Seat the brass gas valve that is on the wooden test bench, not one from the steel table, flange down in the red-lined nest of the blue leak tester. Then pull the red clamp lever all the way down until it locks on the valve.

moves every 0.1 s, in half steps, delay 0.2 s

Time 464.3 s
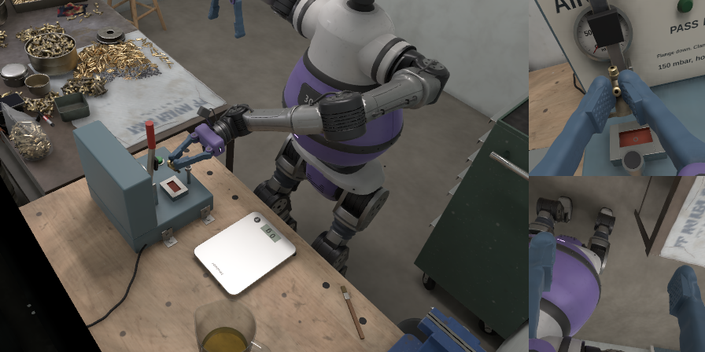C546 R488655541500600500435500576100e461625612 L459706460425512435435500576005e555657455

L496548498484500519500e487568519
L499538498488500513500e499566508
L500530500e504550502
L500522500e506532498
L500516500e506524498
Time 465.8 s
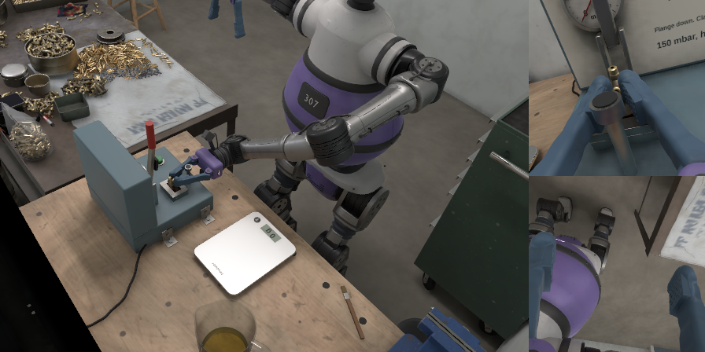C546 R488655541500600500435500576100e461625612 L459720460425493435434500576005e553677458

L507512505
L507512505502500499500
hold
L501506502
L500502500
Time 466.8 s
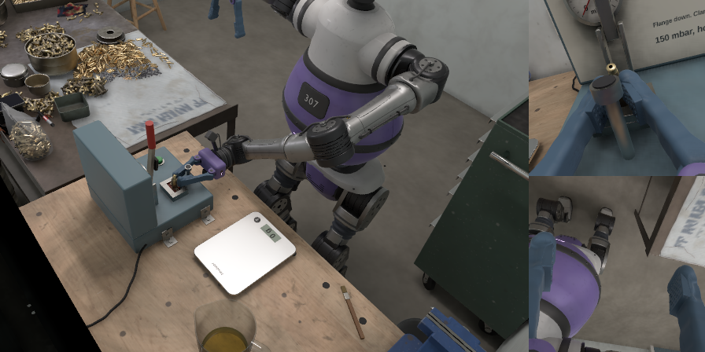C546 R488655541500600500435500576100e461625612 L460721461425493435434500575005e554678458

hold
L500498500
L501484502
L503464503502500499500
L504436502511498491500
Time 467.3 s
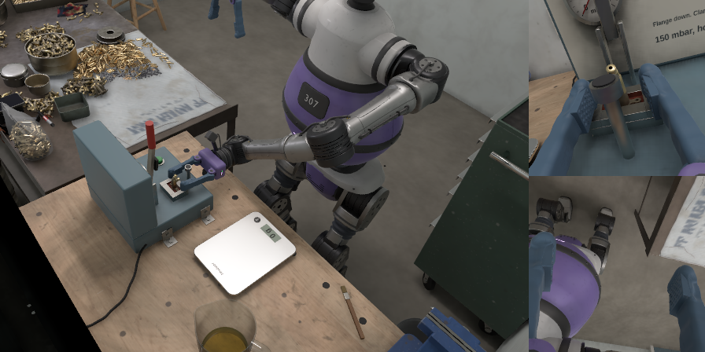C546 R488655541500600500435500576100e461625612 L460720462425493435434500576040e554678458

L503412500523498478500e517414464
Re504498502 L502414499538496464500
L500428500552496453500
L499432498557494450500
L499432498560490453500
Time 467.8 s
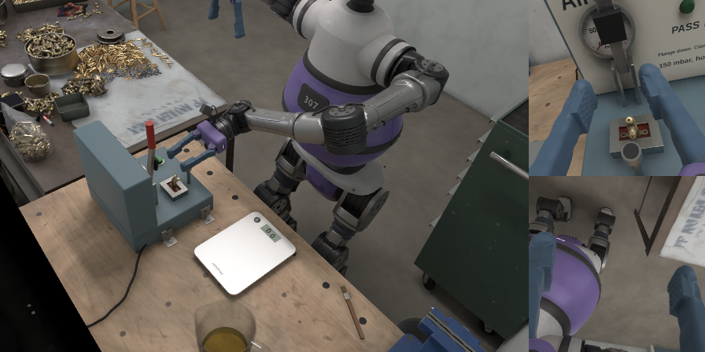C546 R488655541500600500435501576100e461624612 L461700461429530436432496573040e559657450

L498420501565482465500
L500410503565472478500
L500406503560460496500
L498408501552448511500
L493418495545440519500
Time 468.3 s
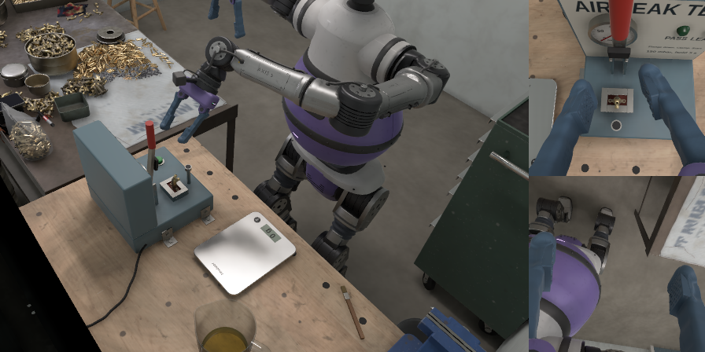C546 R488655541500600500435500576100e461625612 L461677461453578458416476549040e559645452

L485432489541438523500
L475454480536436527500
L468472472535436528500
L460490466534438527500
L459506464531440526500
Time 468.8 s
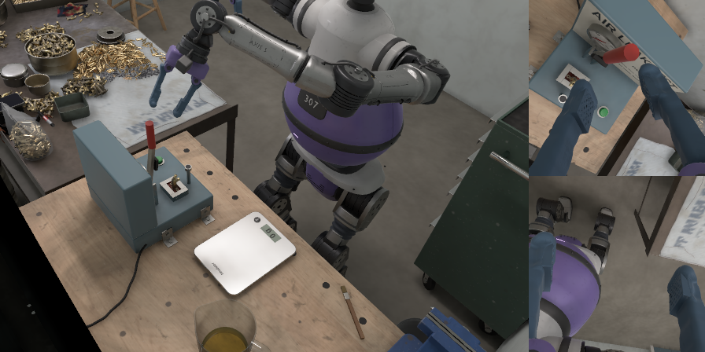C546 R488655541500600500435500576100e461625612 L456661457458583464416449481040e553641462

L471532475520456520500
L484552487510476512500e496524493
L495552494505490506500
L502536499
L501518502
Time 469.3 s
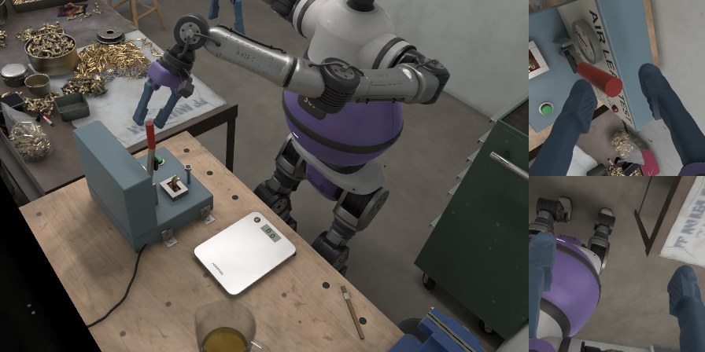C546 R488655541500600500435500576100e461625612 L449669452458583464437444446040e549645465

L501506502
hold
hold
L509502508498500501485
L521506519497500503500
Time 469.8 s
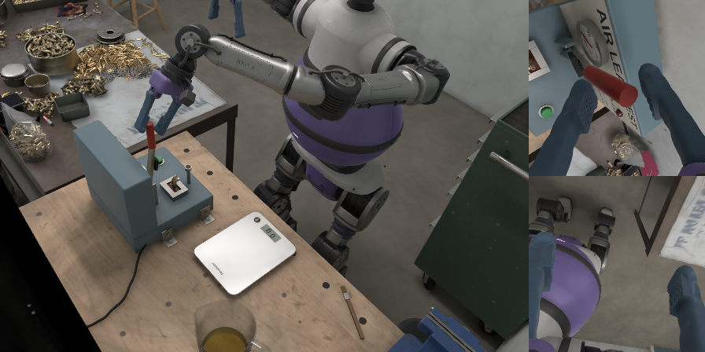C546 R488655541500600500435500576100e461625612 L450672452457583464437444446040e550647464

L539514533492500507500
L556524547491500511500
L564538553491500511500
L563550551491500511500e534518457
L559560550489500512500
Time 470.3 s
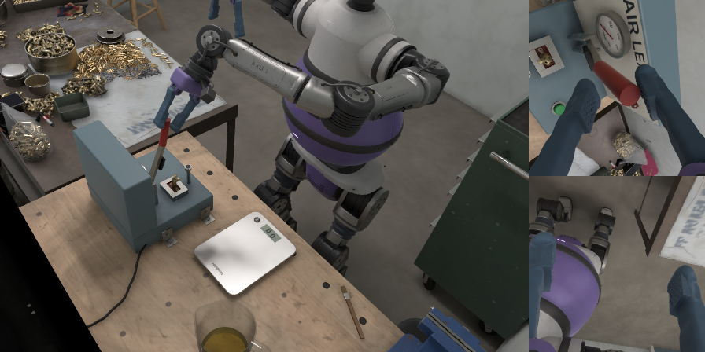C546 R488655541501600500435501576100e461625612 L461677462451576458442435450025e559651451

L555568545489500512500
L547578539491498511500
L537582531491498511500
L525576523491500511500
L517564514492500509500
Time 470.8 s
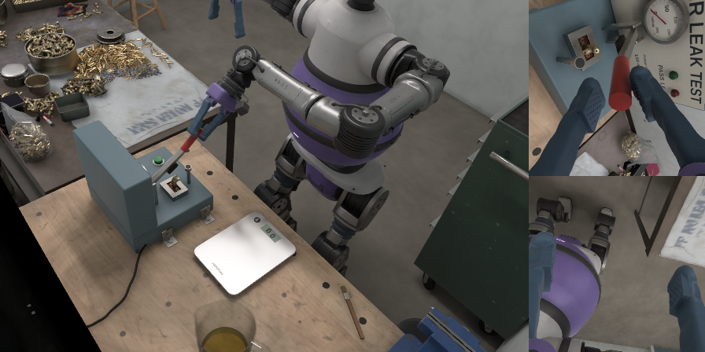C546 R488655541501600500435501576100e461624612 L475696474443565450451424457025e564660445

L511554509495500507500
L508546506495500504500
L504536505497500503500e500514500
L501530502e500508500
L500528500
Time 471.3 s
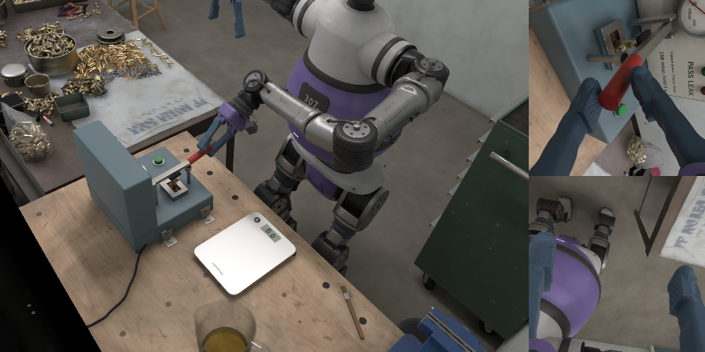C546 R488655541500600500435500576100e461625612 L478710477439559447456419462025e563668445

L499534498
L499540498
L499542498
L499540498
L499538498503502492507
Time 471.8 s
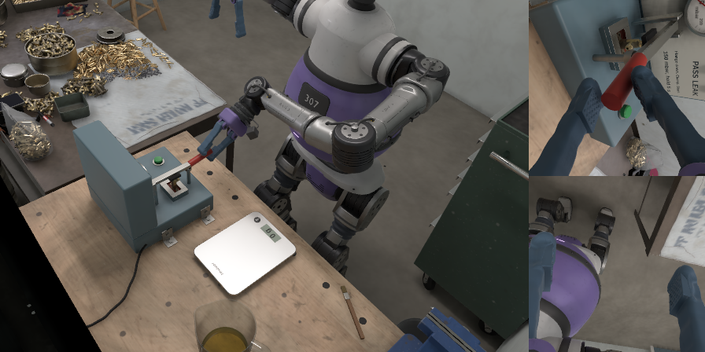C546 R488655541500600500435500576100e461624612 L478713477437555446459417463028e563670446

hold
hold
hold
hold
hold
L499526498505500490526
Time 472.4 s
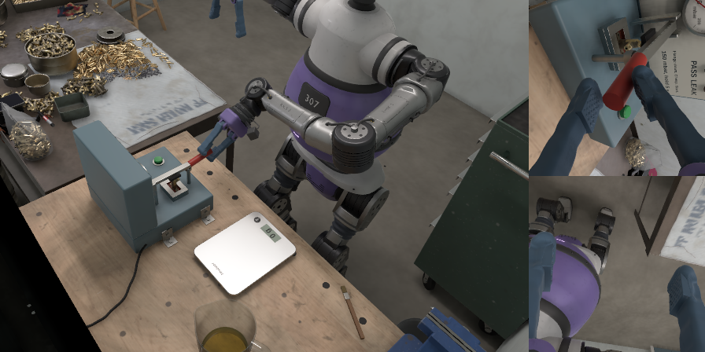C546 R488655541500600500435500576100e461625612 L478713477436554445459416464029e563670446

L502514499
L510486505509500489500
L524460519515500484500
L532442528520500477500
L532430528522500473500
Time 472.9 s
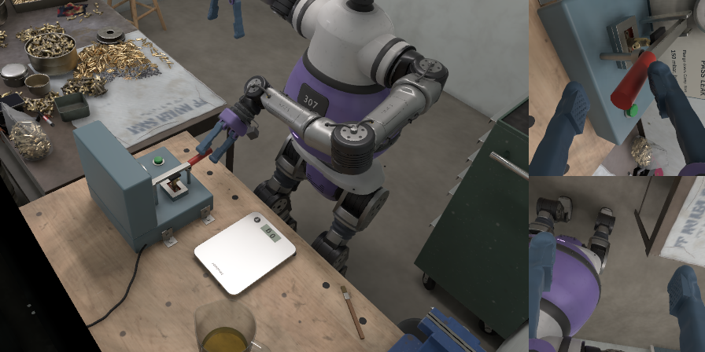C546 R488655541501600500435500576100e461625612 L481711479441563449452422458055e564668445

Re500500500 L528420523522500473500e498450501
L523418520519500476500
L520424517516500481500
L515440514513500484500
L509460508508500488500
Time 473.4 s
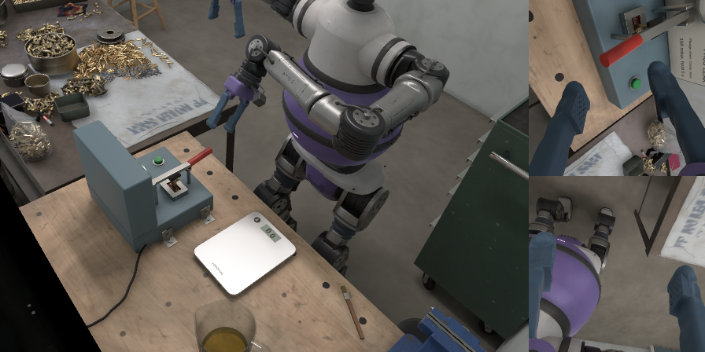C546 R488655541500600500435500576100e461625612 L487692485456581462438442447055e564658445

L505476503505500493500
L503490503
R500500500 L500498500
hold
hold
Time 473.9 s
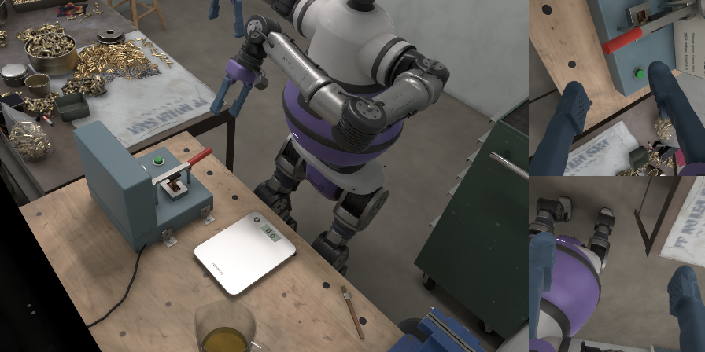C546 R488655541500600500435500576100e461625612 L489684487462587467434450444055e563654447

hold
hold
hold
L500500500
hold
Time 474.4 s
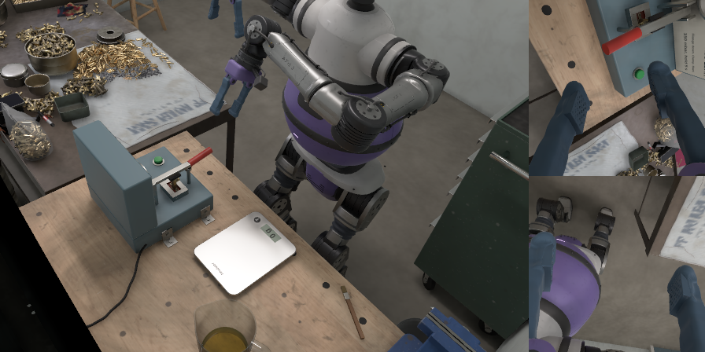C546 R488655541500600500435500576100e461625612 L489684486462587467434450444055e563654447

hold
hold
hold
hold
hold
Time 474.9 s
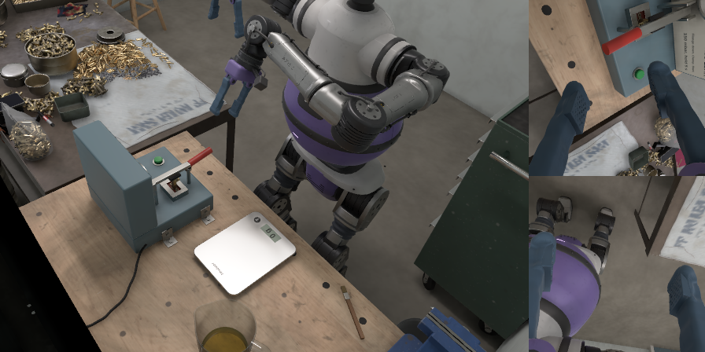C546 R488655541500600500435500576100e461625612 L489684486462587467434450443055e563654447

done
